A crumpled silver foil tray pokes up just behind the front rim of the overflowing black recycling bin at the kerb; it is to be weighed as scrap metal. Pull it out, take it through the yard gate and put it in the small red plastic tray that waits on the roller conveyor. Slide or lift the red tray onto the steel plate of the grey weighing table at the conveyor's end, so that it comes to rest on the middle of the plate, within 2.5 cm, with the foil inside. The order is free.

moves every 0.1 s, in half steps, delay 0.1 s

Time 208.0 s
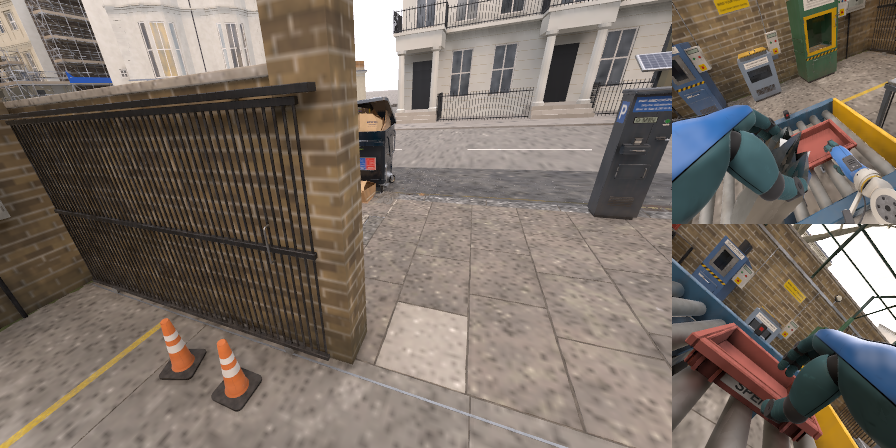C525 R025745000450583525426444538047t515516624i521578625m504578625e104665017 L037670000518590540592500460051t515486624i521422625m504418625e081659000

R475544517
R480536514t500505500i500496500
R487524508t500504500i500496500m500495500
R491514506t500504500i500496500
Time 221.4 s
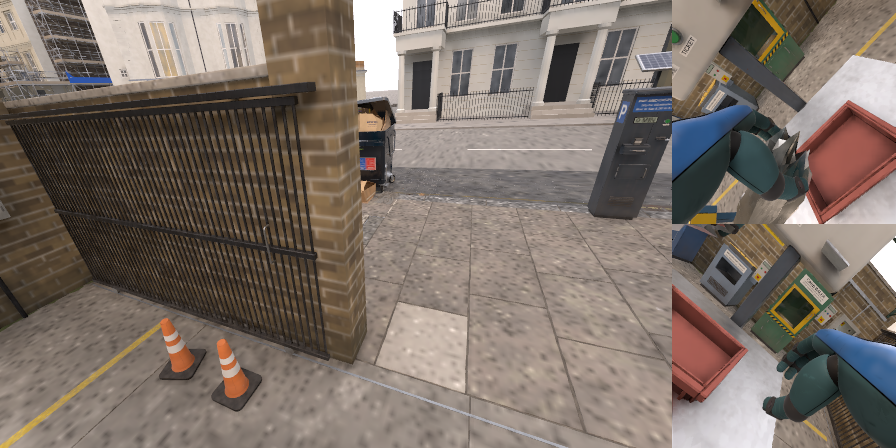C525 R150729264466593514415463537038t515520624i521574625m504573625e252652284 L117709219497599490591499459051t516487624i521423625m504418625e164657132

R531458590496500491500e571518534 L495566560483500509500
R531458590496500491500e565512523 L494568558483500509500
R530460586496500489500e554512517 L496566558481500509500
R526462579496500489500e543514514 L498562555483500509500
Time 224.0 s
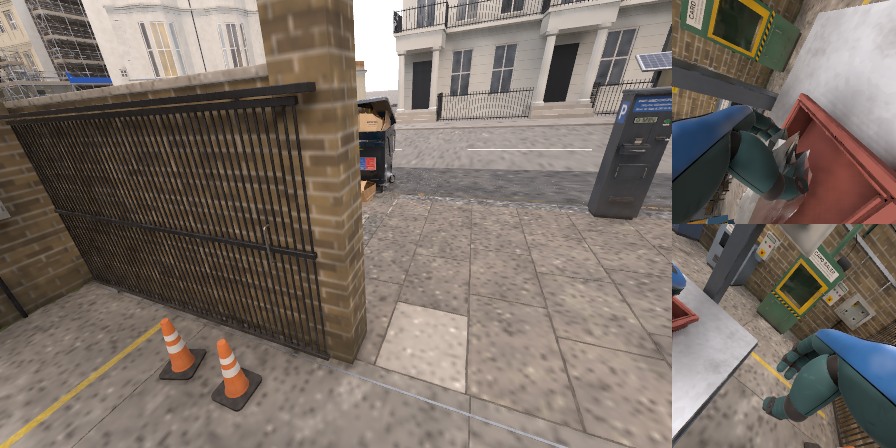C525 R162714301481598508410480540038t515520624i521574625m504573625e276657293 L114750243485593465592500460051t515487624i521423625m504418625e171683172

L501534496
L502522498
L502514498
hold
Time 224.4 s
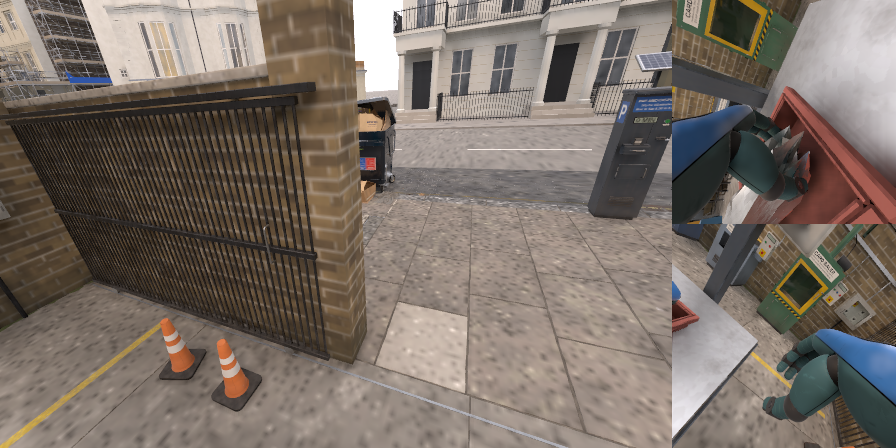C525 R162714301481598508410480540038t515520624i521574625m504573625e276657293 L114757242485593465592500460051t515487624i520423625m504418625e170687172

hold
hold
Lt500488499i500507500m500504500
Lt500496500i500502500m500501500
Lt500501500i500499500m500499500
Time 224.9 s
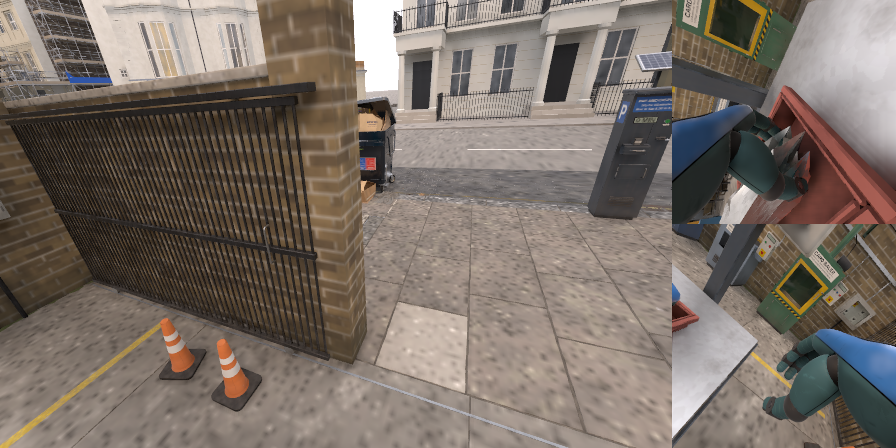C525 R162714301481598508410480540038t515520624i521574625m504573625e276657293 L114758242485593465592500460051t515487624i520422625m504418625e170688172

Lt500503500i500497500m500497500
Lt500505500i500495500m500495500
Lt500512500i500487500m500489500
Lt500509500i500490500m500493500
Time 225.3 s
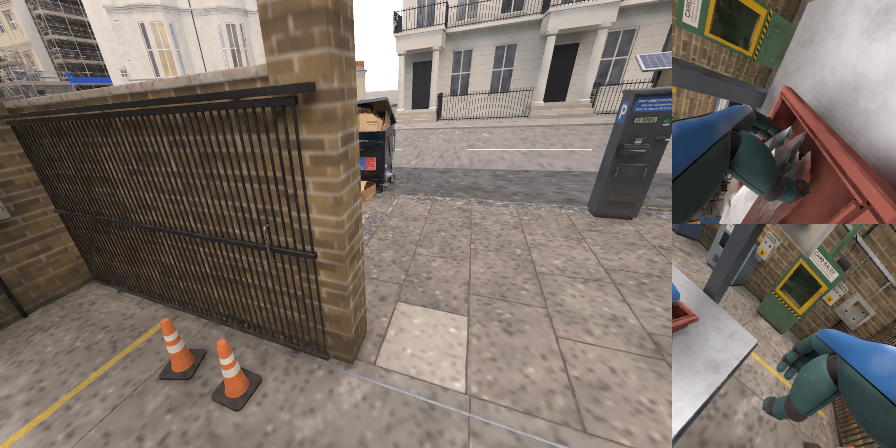C525 R162714301481598508410480540038t515520624i521574625m504573625e276657293 L114758242485593465592500460056t515489624i520420625m504416625e170688172

L502498498t500505500
L502496498
L502486498
L501470496
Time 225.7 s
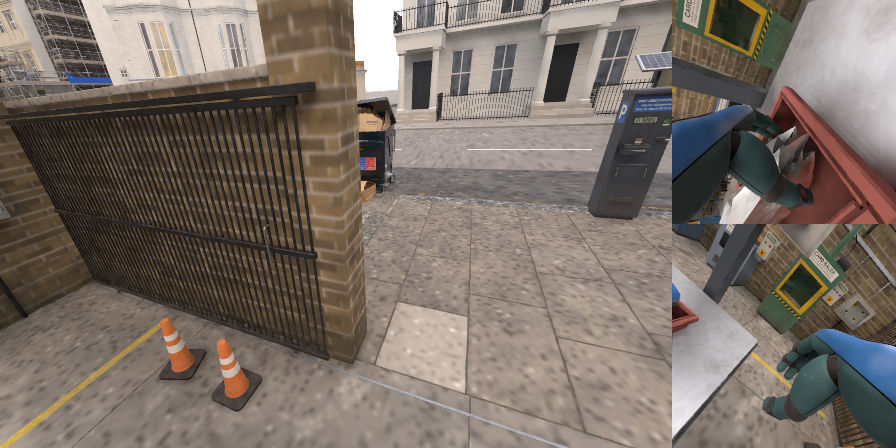C525 R162714301481598508410480540038t515520624i521574625m504573625e276657293 L114758242485593465592500460075t515498624i521409625m504408625e170688172

L503448493
L504428491502500500500e500456490
L511418480504498499500
L518416464506498499500
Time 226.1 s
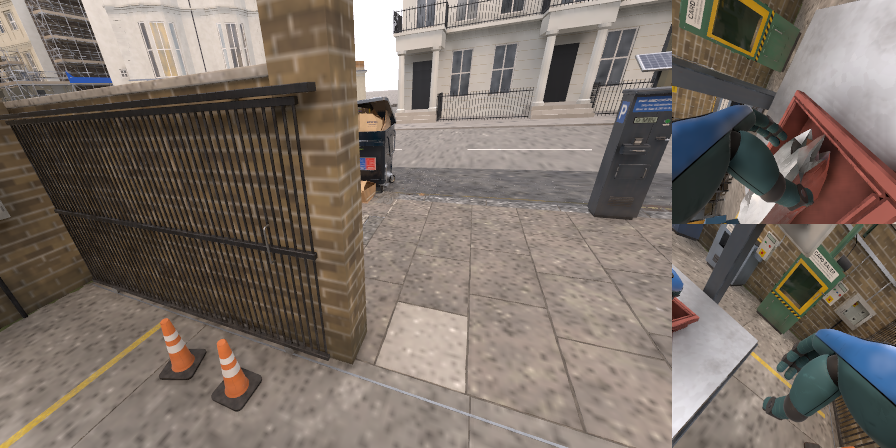C525 R162714301481598508410480540038t515520624i521574625m504573625e276657293 L114749242485593466592500460075t515498624i521409625m504408625e170682170

L525418445508500497500
L528418432508500497500
L533420425509500496500e488430413
L535422426509500494500e496436411
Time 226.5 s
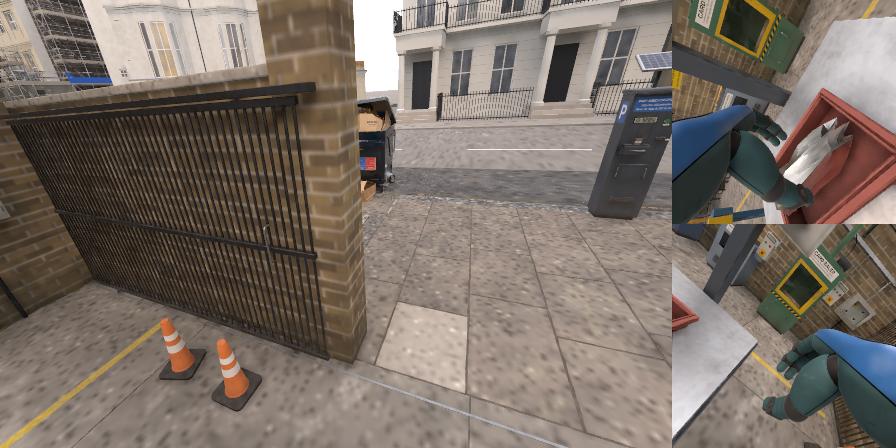C525 R162714301481598508410480540038t515520624i521574625m504573625e276657293 L118733232486594470592501460075t515498624i521409625m504408625e166667156

L534424429509500494500e501446414
L531432435507498495500
L523446449506498497500
L514464467504500497500
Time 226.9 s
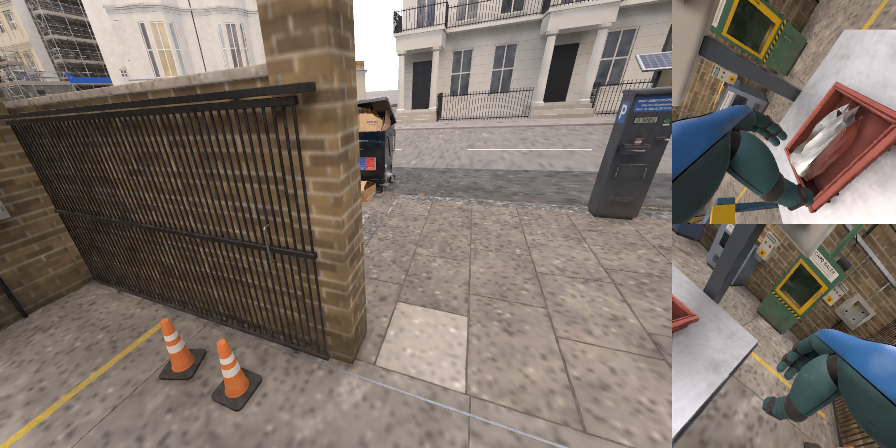C525 R162714301481598508410480540038t515520624i521574625m504573625e276657293 L125718219489597477592501460075t515498624i521409625m504408625e166655138

L507482482
L503492493
hold
hold
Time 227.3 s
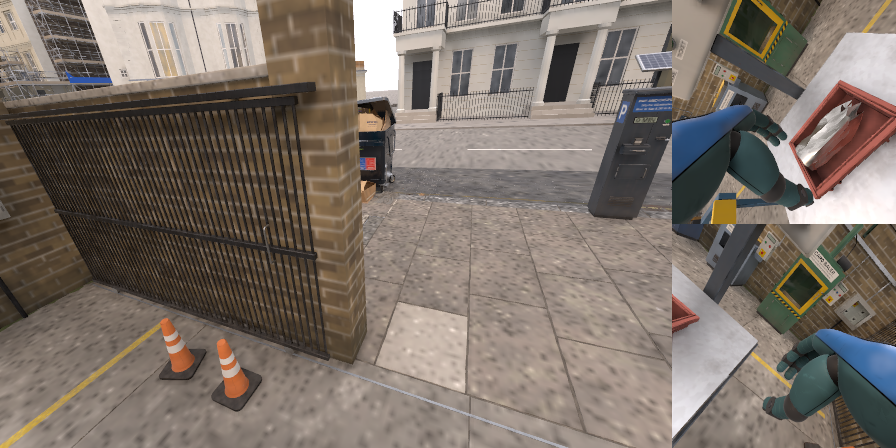C525 R162714301481598508410480540038t515520624i521574625m504573625e276657293 L127713214490597478592501460075t515498624i521409625m504408625e167653132

hold
hold
hold
hold
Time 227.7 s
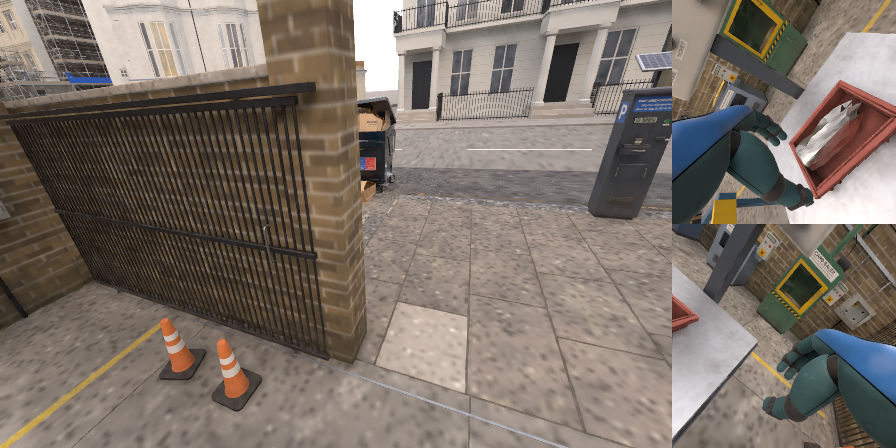C525 R162714301481598508410480540038t515520624i521574625m504573625e276657293 L127713215490597478592500460075t515498624i521409625m504408625e167653132

hold
hold
hold
hold
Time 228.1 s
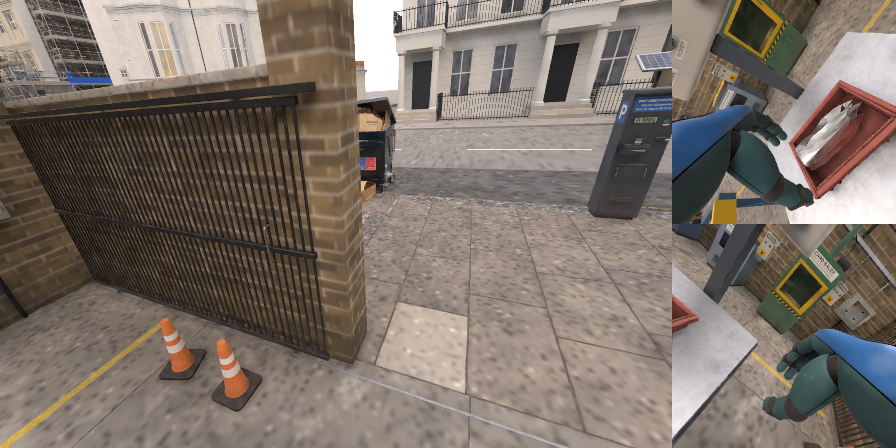C525 R162714301481598508410480540038t515520624i521574625m504573625e276657293 L127713215490597478592500460075t515498624i521409625m504408625e167653132

hold
hold
hold
hold
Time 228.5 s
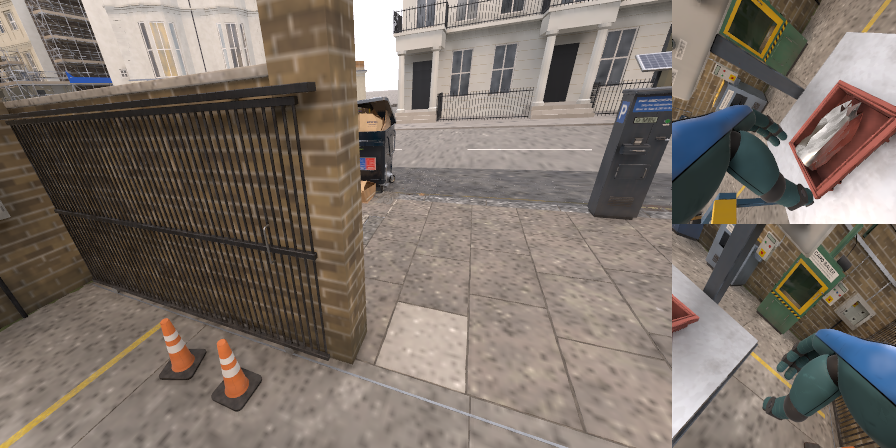C525 R162714301481598508410480540038t515520624i521574625m504573625e276657293 L127713215490597478592500460075t515498624i521409625m504408625e167653132

hold
hold
hold
hold
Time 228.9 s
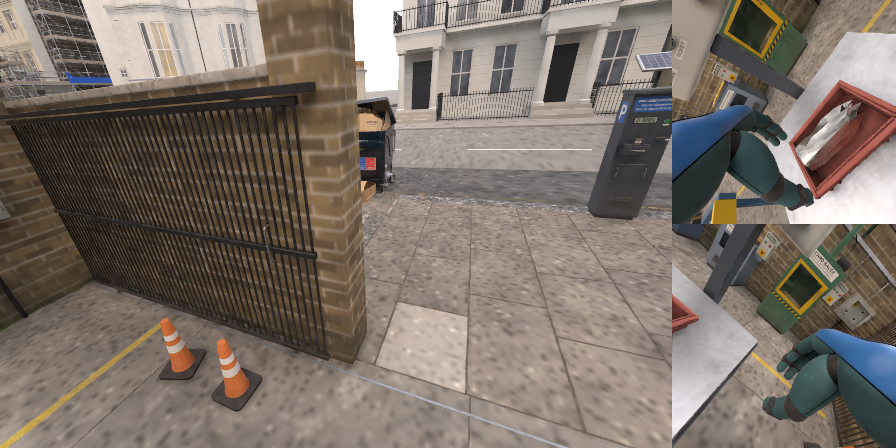C525 R162714301481598508410480540038t515520624i521574625m504573625e276657293 L127713215490597478592500460075t515498624i521409625m504408625e167653132

hold
hold
hold
hold
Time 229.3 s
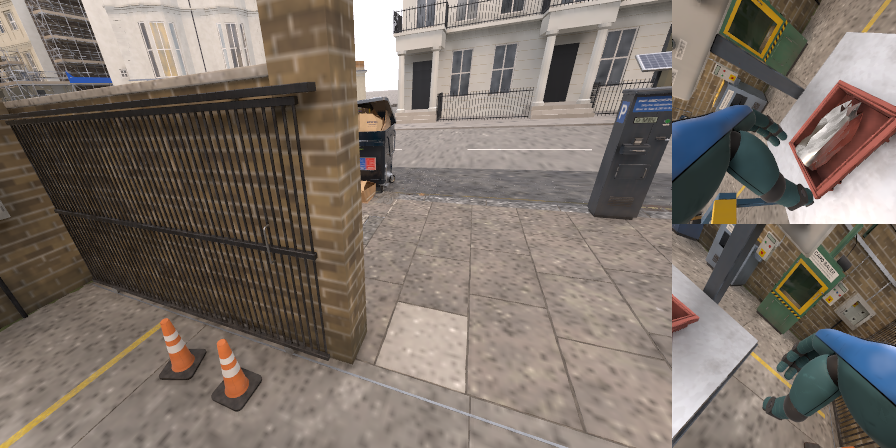C525 R162714301481598508410480540038t515520624i521574625m504573625e276657293 L127713215490597478592500460075t515498624i521409625m504408625e167653132

done
